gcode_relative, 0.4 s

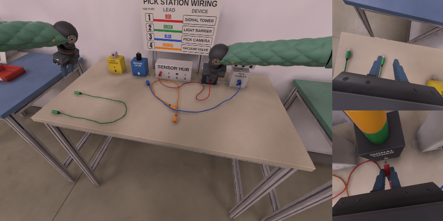R 860 -316 916, 42 -12 -90, -27 -96 0, 15. L 882 427 994, 16 40 -90, 94 -35 0, 32. Camera 146 -7 1382, 72 -6 -69, -9 -100 0

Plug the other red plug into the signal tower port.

T1 G91 G1 X10.8 Y-3.4 Z0.1 A0.0 B0.0 C0.0 S0.0
T2 G91 G1 X0.3 Y-0.3 Z-0.2
